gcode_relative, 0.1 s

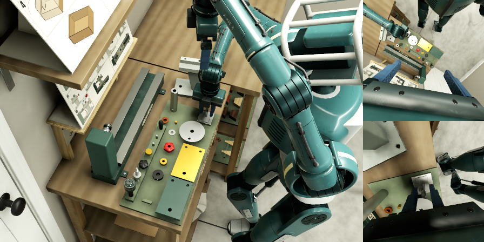R 284 -233 58, 0 0 -100, -94 35 0, 30. L 349 -48 563, 0 0 -100, 0 100 0, 110. Base. Camera 456 743 1324, -5 -59 -80, -100 3 4

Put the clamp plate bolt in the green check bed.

T1 G91 G1 X0.1 Y-0.1 Z-0.3
